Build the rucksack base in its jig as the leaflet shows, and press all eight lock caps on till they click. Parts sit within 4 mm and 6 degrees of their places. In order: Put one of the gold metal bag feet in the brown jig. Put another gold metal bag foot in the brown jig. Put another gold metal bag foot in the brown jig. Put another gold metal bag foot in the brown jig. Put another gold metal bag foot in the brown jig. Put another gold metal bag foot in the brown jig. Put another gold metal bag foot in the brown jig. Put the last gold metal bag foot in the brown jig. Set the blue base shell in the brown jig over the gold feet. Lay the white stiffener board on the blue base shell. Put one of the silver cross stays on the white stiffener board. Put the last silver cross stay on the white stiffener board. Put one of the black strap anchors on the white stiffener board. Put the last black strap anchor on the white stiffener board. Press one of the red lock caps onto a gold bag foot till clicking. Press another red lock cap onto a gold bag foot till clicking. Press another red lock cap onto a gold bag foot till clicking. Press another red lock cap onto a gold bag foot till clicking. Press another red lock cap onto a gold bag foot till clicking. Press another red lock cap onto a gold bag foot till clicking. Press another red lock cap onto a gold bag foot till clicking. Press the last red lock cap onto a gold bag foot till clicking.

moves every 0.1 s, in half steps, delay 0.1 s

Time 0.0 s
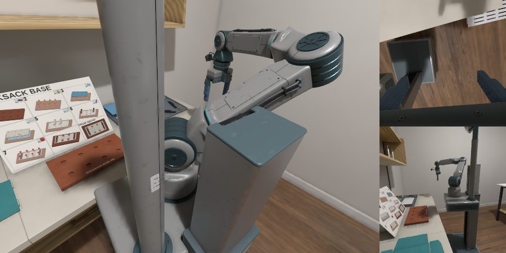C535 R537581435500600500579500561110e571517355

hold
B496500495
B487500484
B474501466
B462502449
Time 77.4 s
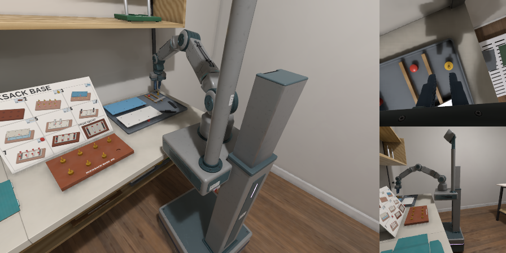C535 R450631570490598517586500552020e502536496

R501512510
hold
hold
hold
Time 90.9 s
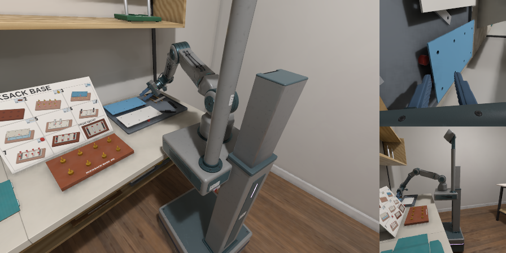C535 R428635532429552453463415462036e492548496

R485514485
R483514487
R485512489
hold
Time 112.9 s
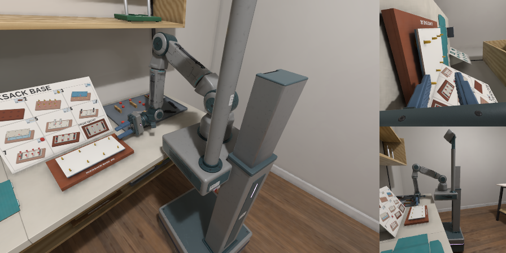C535 R423630421433512426491401491038e474537476

R500474500
R500448504
R499426518502510496500
R499426538505524492500
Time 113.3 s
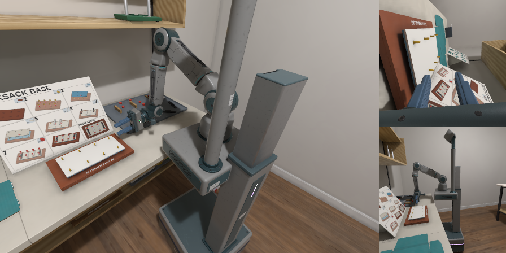C535 R423624422433513427491401491038e476532474

R497456560509538489500
R496492574509546485500
R496512582508550481500
R498514584504550480497
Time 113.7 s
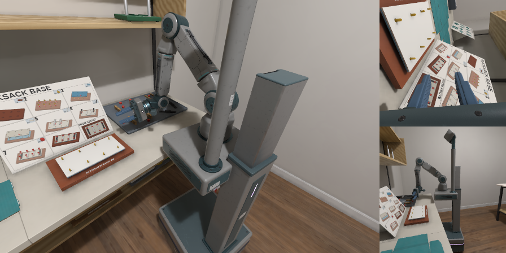C535 R422617435417523449479403490038e485517471

R500514582500550480500
R500516582496552478500
R500516578492552477500
R502514574490550477500
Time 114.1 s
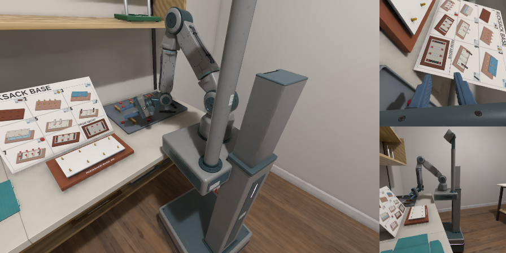C535 R423619452409536480463407502035e489512468

R502514572486548477500
R505514571484546475500
R505514567482544475500
R507514565480544474500
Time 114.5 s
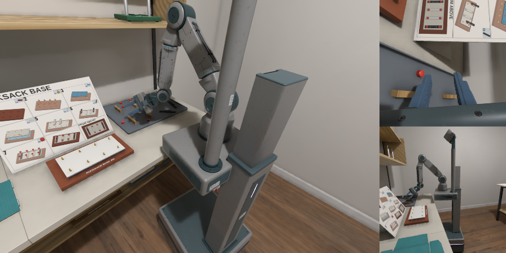C535 R423622467414551506452416526035e492507464

R507514563478544472500
R508514559476542470500
R508514555476538468500
R510514553476538468497
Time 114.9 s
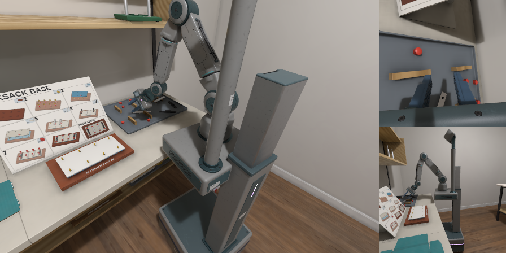C535 R425625479430568520450432554035e494503460

R510514551475536466497
R510512547475536466500
R513512545475534466500
R513512541473534464500
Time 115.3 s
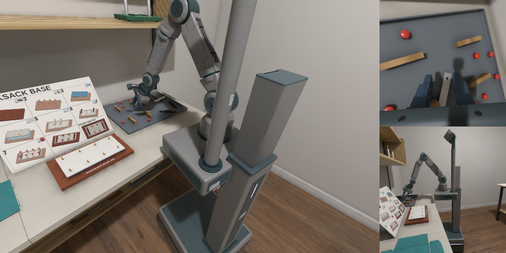C535 R427628490453586521454456577032e495502458

R513512541473532462500
R511510539475530462500
R512512533475528464500
R512514529477524466500
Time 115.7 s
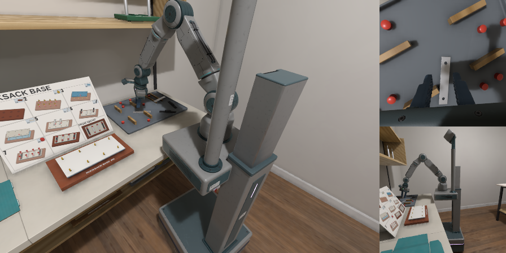C535 R430630498481598511465483592032e489506458

R510524523482518473500
R507532517489514481500
R504524506495508490500
hold
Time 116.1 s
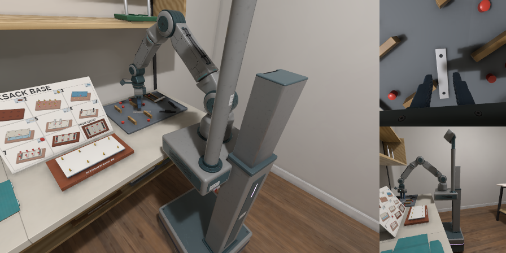C535 R431635502499600501476499597032e482514463

R502500500
hold
hold
hold
R500512500
